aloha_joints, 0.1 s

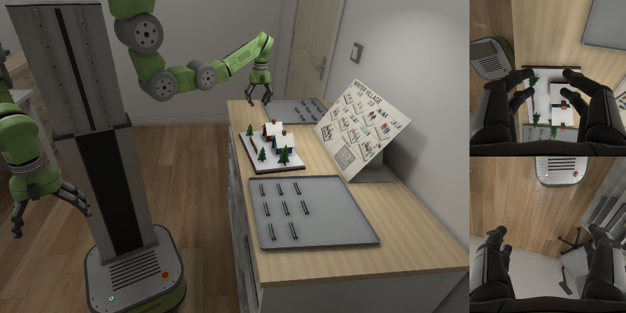R joints -14 -48 87 79 105 165 29, 366 -124 1006, 0 0 -100, 0 100 0, 126, tips 18 -74 147, 18 74 147, -18 74 147, -18 -74 147. L joints 100 12 64 34 123 145 -83, -7 696 1021, 1 0 -100, 27 96 0, 45, tips 19 31 146, 18 -30 146, -18 -31 146, -18 30 147. Torso joints 779. Base. Camera 982 42 1524, -72 40 -57, 46 89 3
[1.748, 0.215, 1.125, 0.598, 2.145, 2.527, -1.456, 0.36, 0.019, 0.031, 0.146, 0.018, -0.030, 0.146, -0.018, -0.031, 0.146, -0.018, 0.030, 0.147, -0.244, -0.840, 1.524, 1.379, 1.835, 2.875, 0.507, 1.00, 0.018, -0.074, 0.147, 0.018, 0.074, 0.147, -0.018, 0.074, 0.147, -0.018, -0.074, 0.147, 0.779, 0.000, 0.000, 0.000]

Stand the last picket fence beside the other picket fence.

[1.785, 0.315, 1.045, 0.567, 2.177, 2.481, -1.459, 0.36, 0.019, 0.031, 0.146, 0.018, -0.031, 0.146, -0.018, -0.031, 0.146, -0.018, 0.031, 0.146, -0.243, -0.840, 1.526, 1.377, 1.834, 2.875, 0.506, 1.00, 0.018, -0.074, 0.147, 0.018, 0.074, 0.147, -0.018, 0.074, 0.147, -0.018, -0.074, 0.147, 0.779, 0.000, 0.000, 0.000]
